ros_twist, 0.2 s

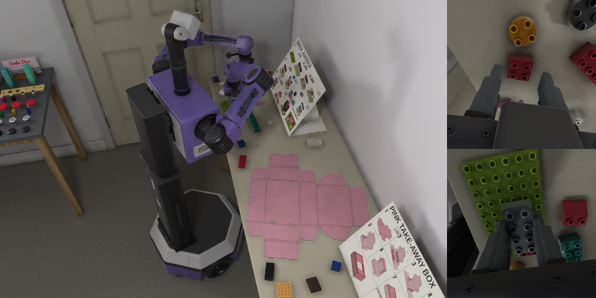R 374 149 54, 0 0 -100, 94 -34 0, 30. L 544 312 46, 0 0 -100, -75 -66 0, 47. Base. Camera -421 -1233 1479, 31 60 -74, 86 -51 -5

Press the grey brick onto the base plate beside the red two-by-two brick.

right_twist: {linear: {x: 0.005, y: 0.003, z: -0.053}, angular: {x: 0.00, y: 0.00, z: -0.02}}
right_gripper: {position: 0.021}
left_twist: {linear: {x: 0.000, y: 0.000, z: 0.000}, angular: {x: 0.00, y: 0.00, z: 0.00}}
left_gripper: {position: 0.047}
cmd_vel: {linear: {x: 0.000, y: 0.000}, angular: {z: 0.00}}
